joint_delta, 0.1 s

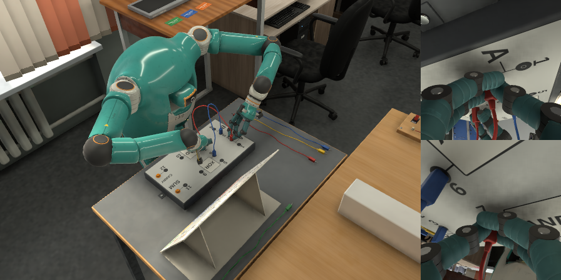R joints 101 85 -92 134 -58 45 4, 310 -114 59, -22 58 -79, -71 -64 -28, 0, tips 0 -8 144, 12 -5 141, -12 11 146. L joints 83 57 -61 115 -75 61 35, 390 3 61, -18 -60 -78, 85 -49 18, 0, tips 0 8 144, 12 4 141, -12 -11 147. Torso joints 434. Base. Camera 951 -895 1109, -43 56 -71, 82 56 -5

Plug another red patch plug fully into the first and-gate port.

R498496495500489498505500t500526484i500491495m500475487 L500496494499492501504500t500474484i500509494m500526487 T499 B500500500
